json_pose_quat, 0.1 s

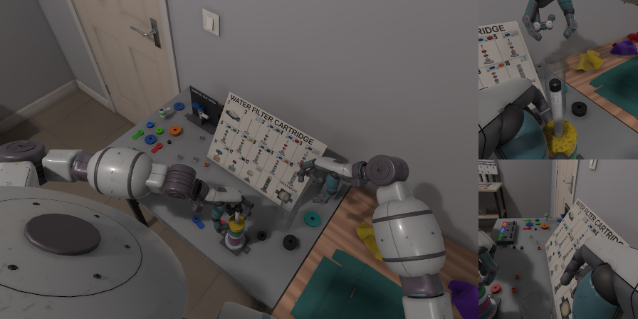R 613 -262 245, -32 32 -89, 71 70 0, 38, tips 22 18 143, 22 98 144, 9 54 93. L 469 -69 146, -29 -36 -88, -77 64 -1, 28, tips 24 -25 134, 25 -91 136, 9 -55 79. Base. Camera 69 -169 1063, 57 15 -81, 31 -95 4
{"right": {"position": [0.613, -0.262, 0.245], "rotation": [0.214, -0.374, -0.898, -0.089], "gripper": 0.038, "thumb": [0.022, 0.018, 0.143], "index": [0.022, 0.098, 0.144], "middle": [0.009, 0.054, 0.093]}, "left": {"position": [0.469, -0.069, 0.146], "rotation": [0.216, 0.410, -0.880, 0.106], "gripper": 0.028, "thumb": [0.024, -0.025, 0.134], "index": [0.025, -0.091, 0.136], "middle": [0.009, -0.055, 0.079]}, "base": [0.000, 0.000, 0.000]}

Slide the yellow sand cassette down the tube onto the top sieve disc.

{"right": {"gripper": 0.037}, "left": {"position": [0.468, -0.069, 0.147], "gripper": 0.025, "thumb": [0.024, -0.026, 0.134], "index": [0.025, -0.090, 0.136]}}
